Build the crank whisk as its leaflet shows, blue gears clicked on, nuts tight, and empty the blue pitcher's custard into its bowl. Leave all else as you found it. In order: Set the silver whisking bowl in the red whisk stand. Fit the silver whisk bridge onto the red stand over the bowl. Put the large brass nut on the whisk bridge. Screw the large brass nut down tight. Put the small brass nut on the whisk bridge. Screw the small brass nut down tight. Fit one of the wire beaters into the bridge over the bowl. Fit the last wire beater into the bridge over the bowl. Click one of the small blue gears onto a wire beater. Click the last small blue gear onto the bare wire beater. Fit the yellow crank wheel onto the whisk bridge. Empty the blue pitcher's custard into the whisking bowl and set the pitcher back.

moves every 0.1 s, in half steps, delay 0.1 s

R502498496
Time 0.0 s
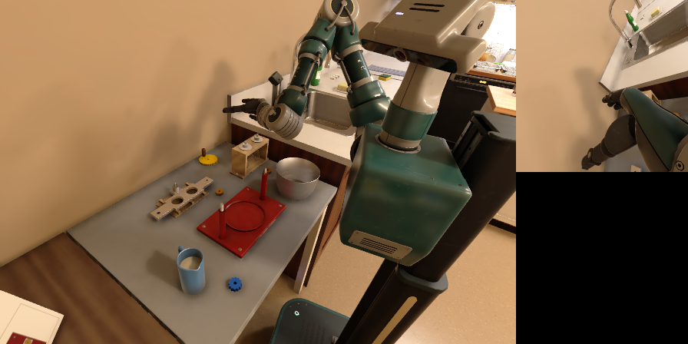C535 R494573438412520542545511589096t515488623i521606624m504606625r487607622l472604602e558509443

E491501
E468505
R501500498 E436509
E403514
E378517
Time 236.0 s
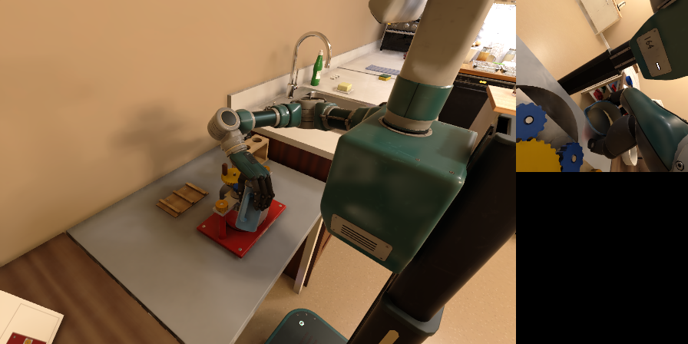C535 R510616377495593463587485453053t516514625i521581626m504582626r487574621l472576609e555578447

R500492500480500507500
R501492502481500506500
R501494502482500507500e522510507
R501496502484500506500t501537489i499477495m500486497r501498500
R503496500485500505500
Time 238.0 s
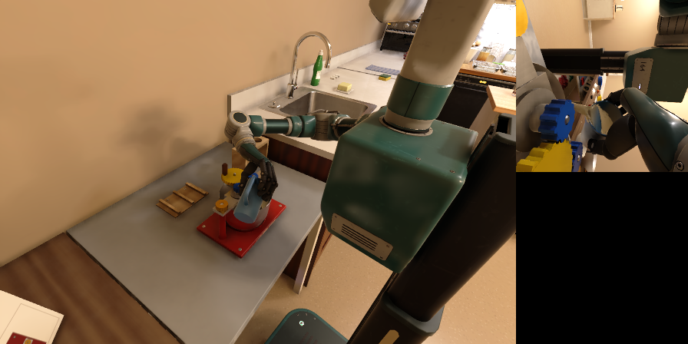C535 R511612379480561423590481461053t516513624i522581625m504582626r488574622l472576609e572590449

R501496502490500504500
R501498502490500504500
R501498502488500505500
R501498502488500505500
R501498502488500505500
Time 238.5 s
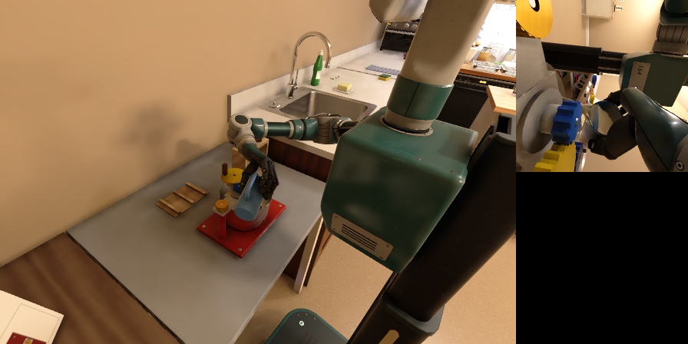C535 R511611380477552418591481463053t515513624i522581625m504582626r488574622l472576609e574593448

R503498500488500505500
R503498500490500504500
R501496502490500504500
R503496503488500505500
R503498503488500505500
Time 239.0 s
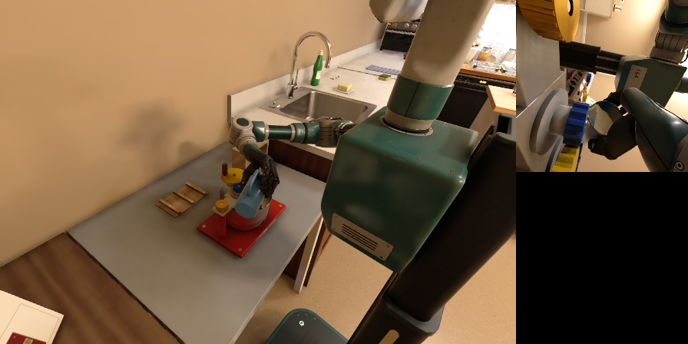C535 R511610381475542413591480464053t515513624i522581625m504582626r488574622l472576609e576596448

R501498502488500505500e506504500
R501496502490500504500
R501496502488500505500
R503498503485500505500
R503498503484500506500e507524486
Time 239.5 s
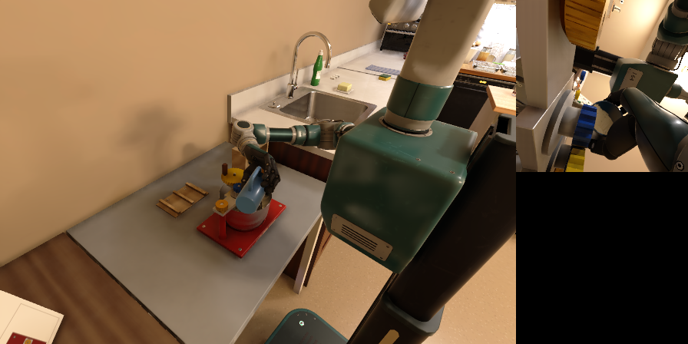C535 R512609382473531409592481467053t515513624i522581625m504582626r488574622l472576609e578598447

R504496505482500507500
R503498503482500507500e508530482
R504498505484500506500
R503498503484500506500e504528480
R501498502488500505500
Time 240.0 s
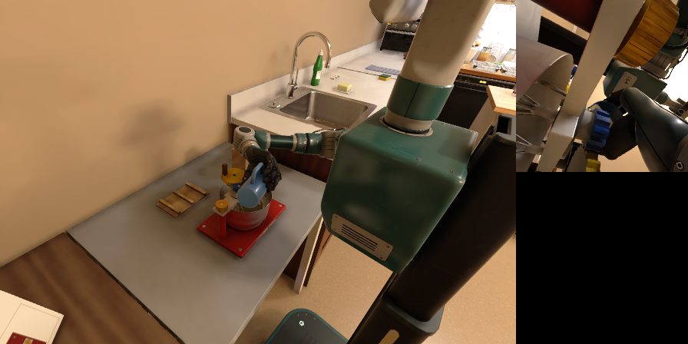C535 R513608384472515405593481469053t515513624i522581625m504582626r488574622l472576609e581605443

R502500499494500502500e500518487
Re499512490
R500498497
hold
hold
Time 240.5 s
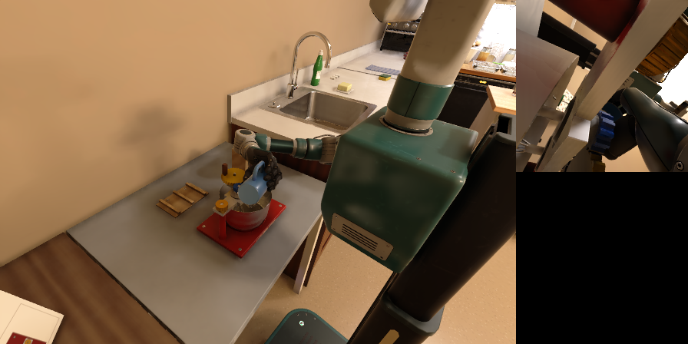C535 R513608384472509404594482471053t515513624i522581625m504582626r488574622l472576609e581609440

hold
hold
hold
hold
hold
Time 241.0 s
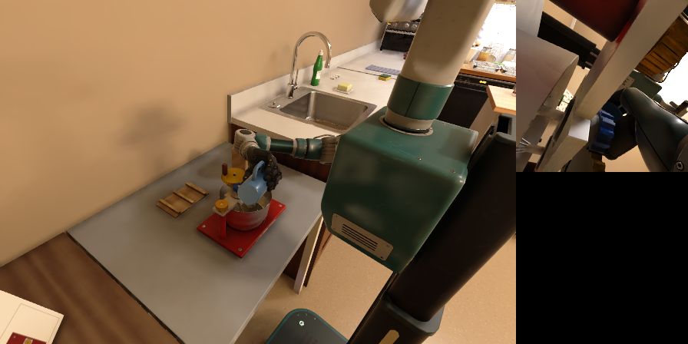C535 R513608384472509404594482470053t515513624i522581625m504582626r488574622l472576609e581609440

hold
hold
hold
hold
hold
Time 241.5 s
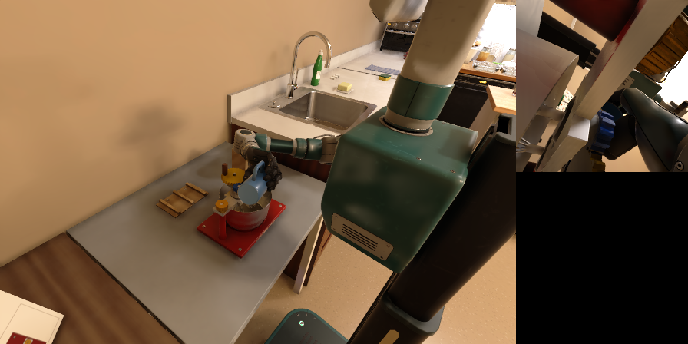C535 R513608384472509404594482471053t515513624i522581625m504582626r488574622l472576609e581609440

hold
hold
hold
hold
hold
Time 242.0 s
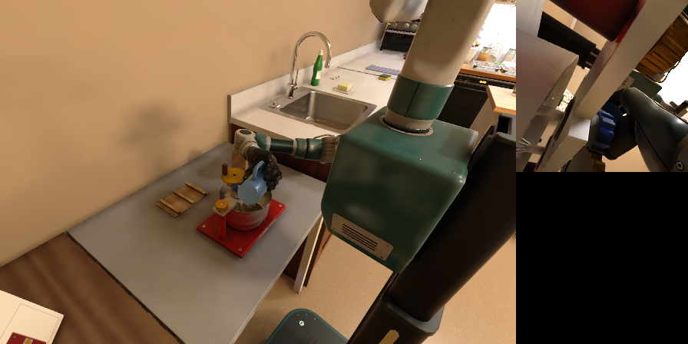C535 R513608384472509404594482470053t515513624i522581625m504582626r488574622l472576609e581609440

hold
hold
hold
hold
Rt502538490i498477496
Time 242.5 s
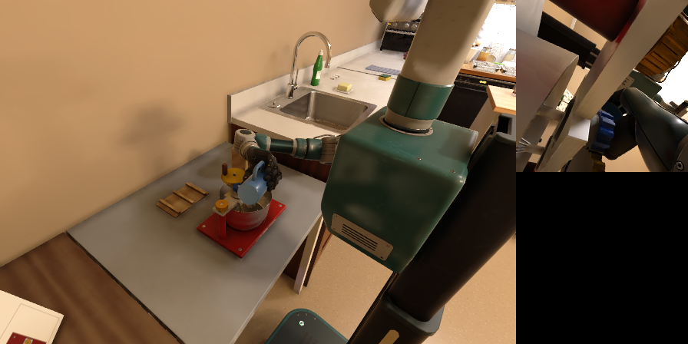C535 R513608384472509404594482470053t515513624i522581625m504582626r488574622l472576609e581609440

hold
hold
hold
hold
hold
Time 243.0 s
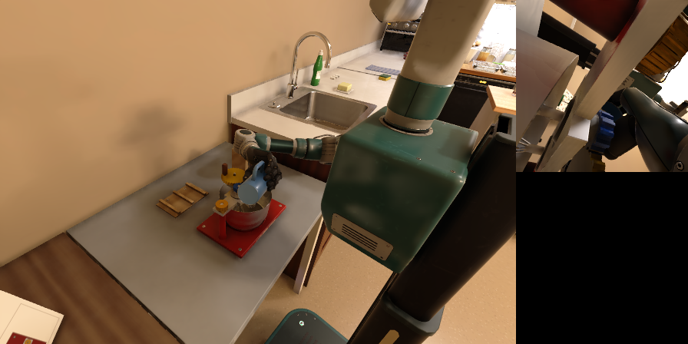C535 R513608384472509404594482470053t515513624i521581625m504582626r488574622l472576609e581609440

hold
hold
hold
hold
hold
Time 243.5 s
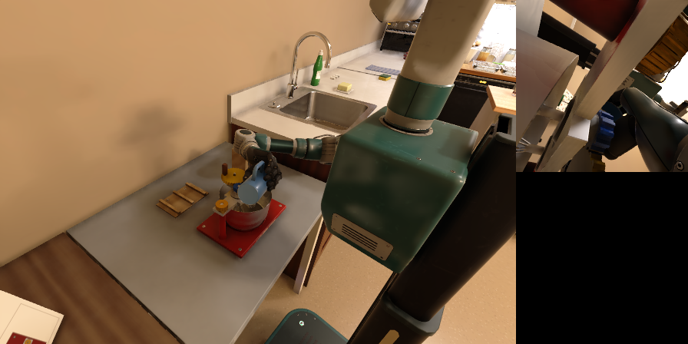C535 R513608384472509404594482470053t515513624i521581625m504582626r488574622l472576609e581609440

hold
hold
hold
hold
hold
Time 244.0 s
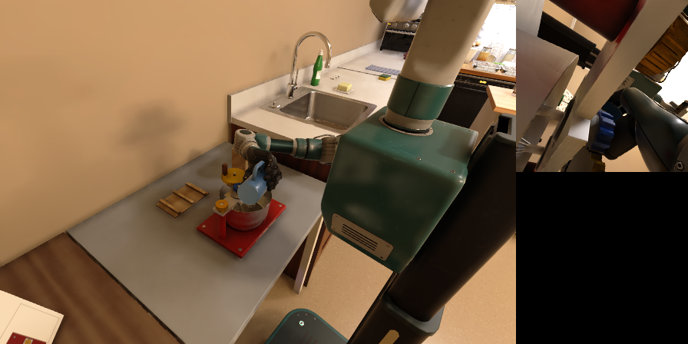C535 R513608384472509404594482470053t515513624i521581625m504582626r488574622l472576609e581609440

hold
hold
hold
hold
hold
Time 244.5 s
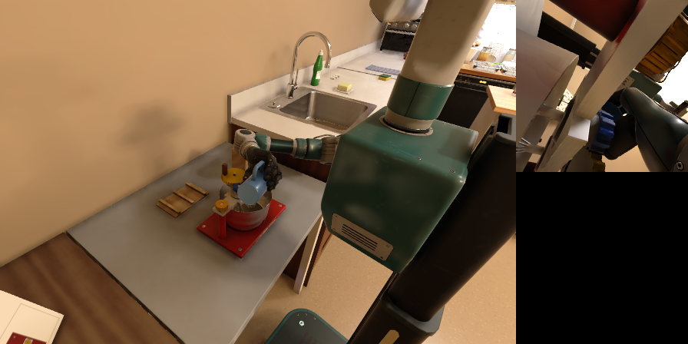C535 R513608384472509404594482470053t515513624i521581625m504582626r488574622l472576609e581609440

hold
hold
hold
hold
hold
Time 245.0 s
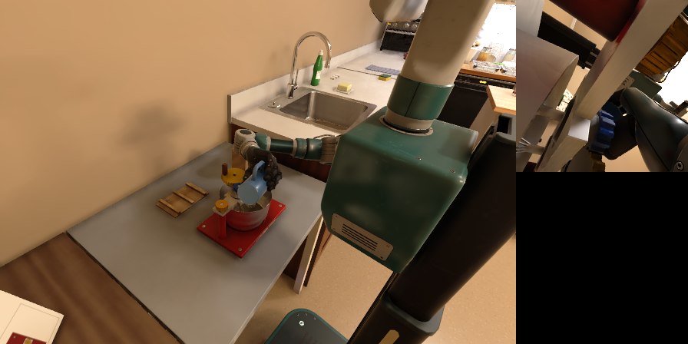C535 R513608384472509404594482470053t515513624i521581625m504582626r488574622l472576609e581609440

hold
hold
hold
hold
hold
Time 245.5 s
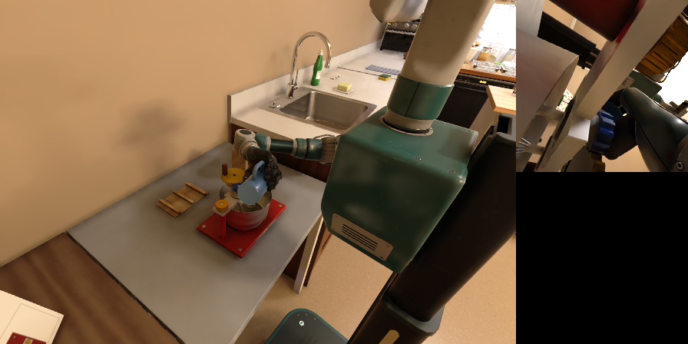C535 R513608384472509404594482470053t515513624i521581625m504582626r488574622l472576609e581609440

hold
hold
hold
hold
hold
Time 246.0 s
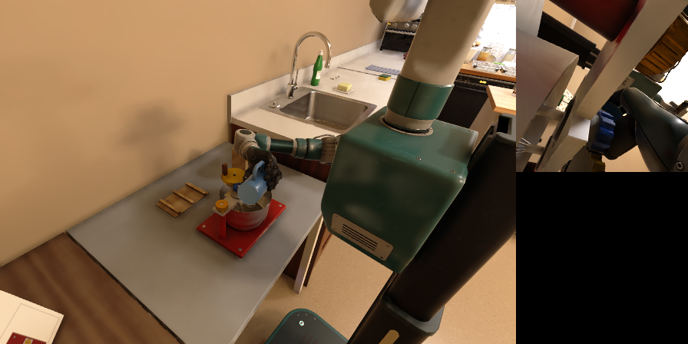C535 R513608384472509404594482470053t515513624i521581625m504582626r488574622l472576609e581609440

hold
hold
hold
hold
hold
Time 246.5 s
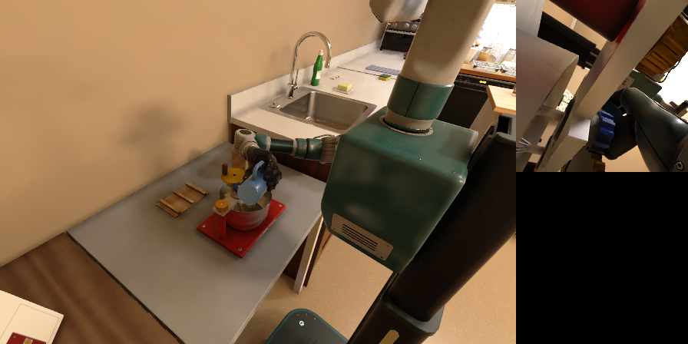C535 R513608384472509404594482470053t515513624i521581625m504582626r488574622l472576609e581609440

hold
hold
hold
hold
Rt501537490
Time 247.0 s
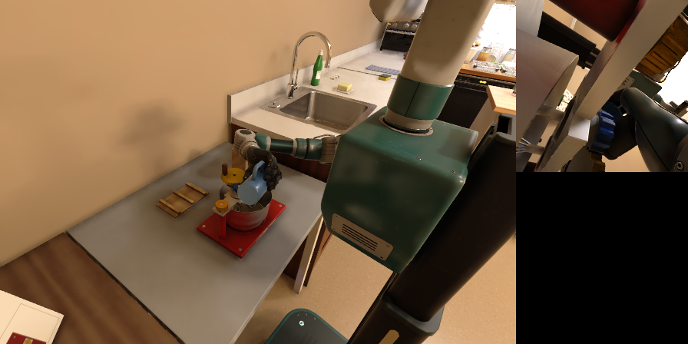C535 R513608384472509404594482470053t515513624i521581625m504582626r488574622l472576609e581609440

hold
hold
hold
hold
hold
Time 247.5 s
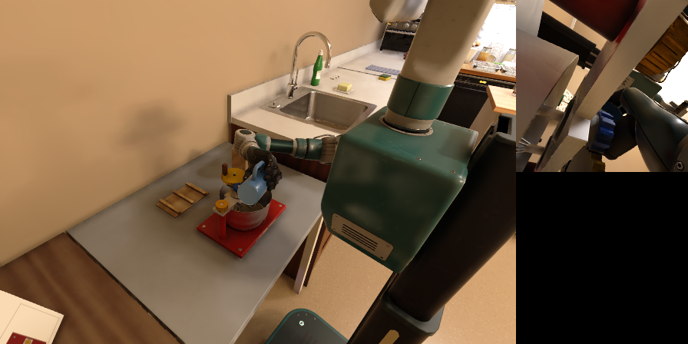C535 R513608384472509404594482470053t515513624i521581625m504582626r488574622l472576609e581609440

hold
hold
hold
hold
hold
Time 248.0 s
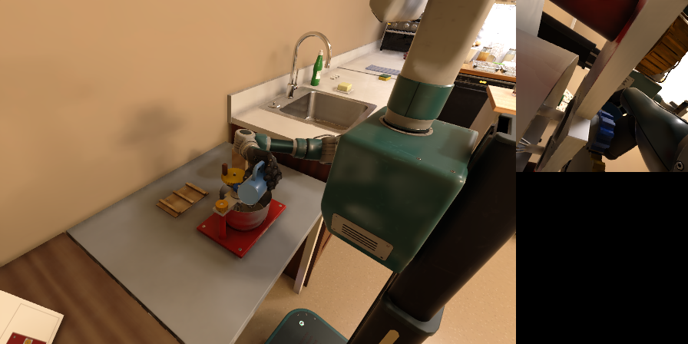C535 R513608384472509404594482470053t515513624i521581625m504582626r488574622l472576609e581609440

R499500493510500496500
R497502487522500492500
R494502481534500487500
R493504480542500485500
R493504480547500484500e471458522
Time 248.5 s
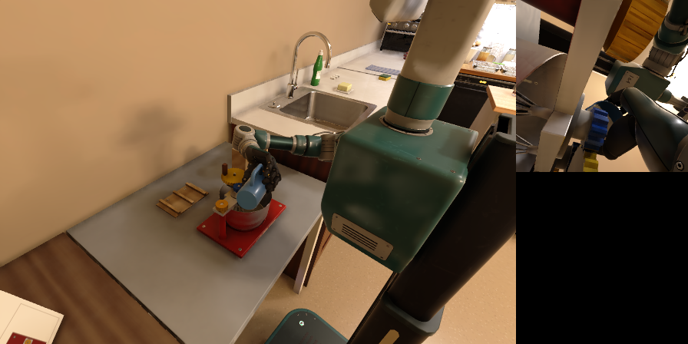C535 R512609382473524407593480468053t515513624i521581625m504582626r488574622l472576609e579606442

R493504480548500482500e467456520
R494504481548500482500e462458514
R494506481548500482500e458460510
R496506483548500482500e454460505
R496506483547500481500e450460501
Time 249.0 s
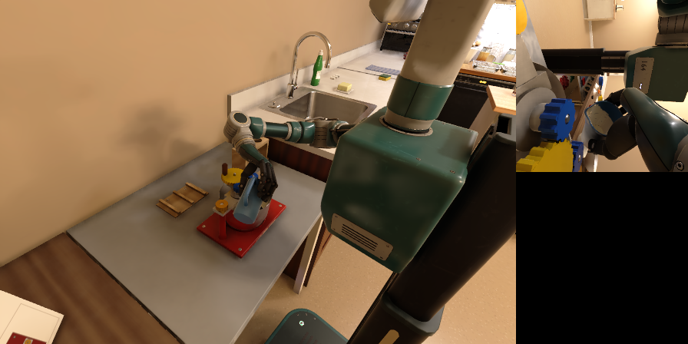C535 R511613379481567428590482460053t515513624i521581625m504582626r488574622l472576609e570595446

R497508484547500481500
R497508487548500482500
R494504481548500482500
R493500474548500482500
R491496468548500482500e426446469
